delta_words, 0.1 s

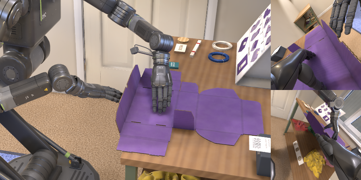R -119 885 1373, 15 98 10, 85 -18 50, 30, tips 55 104 75, 26 144 96, 4 154 102, -15 141 102, -38 120 89. L 98 888 1439, 0 100 -4, 2 4 100, 96, tips 15 14 122, 21 -106 124, 2 -110 125, -13 -107 122, -28 -104 102. Base. Camera 1662, 1 50 86, 100 -2 0

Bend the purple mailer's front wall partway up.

R right 34 up 10 near 7 tipnear 1 tipleft 2t500500500i500500500m500500500r497506493l498504493 L left 2 down 17 away 4 tipleft 1 close 5t498490503i500500500m500499501 B500500500
